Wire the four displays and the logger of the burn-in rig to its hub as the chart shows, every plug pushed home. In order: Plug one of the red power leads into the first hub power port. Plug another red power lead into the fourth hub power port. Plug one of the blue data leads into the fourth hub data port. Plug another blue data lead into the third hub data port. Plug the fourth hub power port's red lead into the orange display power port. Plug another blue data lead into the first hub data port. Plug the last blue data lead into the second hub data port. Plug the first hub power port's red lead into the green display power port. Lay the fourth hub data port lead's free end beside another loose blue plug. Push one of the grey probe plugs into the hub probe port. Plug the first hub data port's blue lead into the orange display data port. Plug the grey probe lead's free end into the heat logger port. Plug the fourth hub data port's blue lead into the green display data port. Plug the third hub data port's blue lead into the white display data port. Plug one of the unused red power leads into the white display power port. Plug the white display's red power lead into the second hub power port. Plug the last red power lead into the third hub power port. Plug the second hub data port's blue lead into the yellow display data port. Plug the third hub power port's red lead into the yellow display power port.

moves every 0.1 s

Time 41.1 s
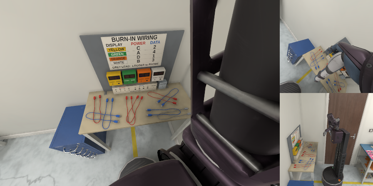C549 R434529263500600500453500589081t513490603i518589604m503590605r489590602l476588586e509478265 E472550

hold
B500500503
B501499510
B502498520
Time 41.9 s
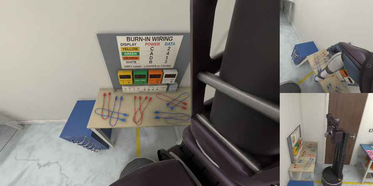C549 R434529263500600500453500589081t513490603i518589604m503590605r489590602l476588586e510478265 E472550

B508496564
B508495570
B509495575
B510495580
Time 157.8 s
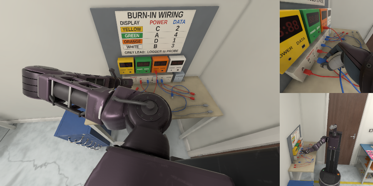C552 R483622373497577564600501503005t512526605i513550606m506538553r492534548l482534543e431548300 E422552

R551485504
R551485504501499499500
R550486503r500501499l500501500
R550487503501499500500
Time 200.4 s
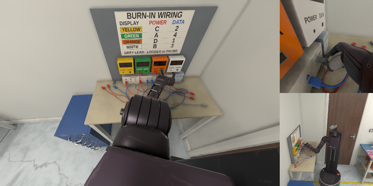C552 R560639393500576565600500500002t510530603i513552606m506538553r492536547l482535543e503620307 E422552

hold
hold
R497500503t504513495i503482493
R499499500500500500500t500499500i500499500
R500499500t500498500i500502500
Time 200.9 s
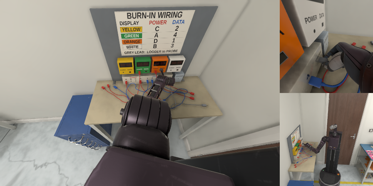C552 R560639393500576565600500500003t510530603i513554606m506538553r492536547l482535543e503620306 E422552

R499497499t500496500i500503500
R499489494t501492500i500506499m500500502r500500501l500500501e496500500
R497480488500501500500t501492501m500499504r500500503l501498502
R490474483500507500500t502494501i500503499m500500505r500499503l500498504
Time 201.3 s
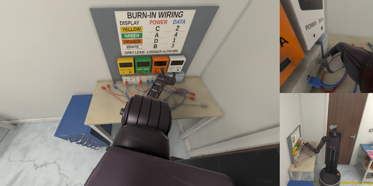C552 R560635390500576565600500499013t511523603i512560605m506537555r492536548l482534544e502620305 E422552

R482472481499514500500i500499500m500500505r500498505l500499503
R476473481499518500500m500500505r500499503l500500502e453488512
R473475481499519500500r500501503l500501503e442479517
R473477482499520500500r500500502e443474517
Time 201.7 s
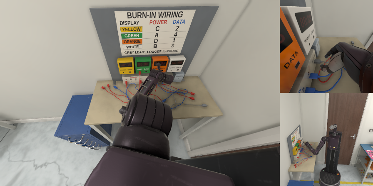C552 R552624383515576563597500477015t512520604i512559605m506537561r492535553l482533547e485615309 E422552

R473479482498520500500m499500501l500500501e449471514
R474481482498520500500t500500501l500500501e453467512
R474482482498520501500m500500501r500499501e455463510
R474485483499520501500e459462508
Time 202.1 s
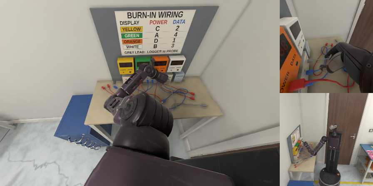C552 R542616375531578555587501451015t512520605i513559605m505537562r492534554l482533549e464602313 E422552

R474489483499520500500l501499501e465464505
R474494483499520500500r500500501e471467503
R474498483499520500500e476469502
R474503483499520501500e480470502
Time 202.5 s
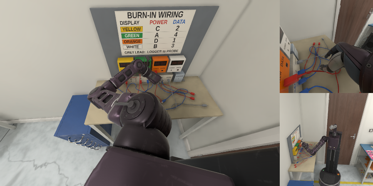C552 R532613368544579543570500428015t512520605i513559605m506537562r492534556l482533550e451588315 E422552

R475505483499519501500e484472503
R475507483499519501500e488473504
R475507483499520501500e491473506
R475507483499520501500e494475507
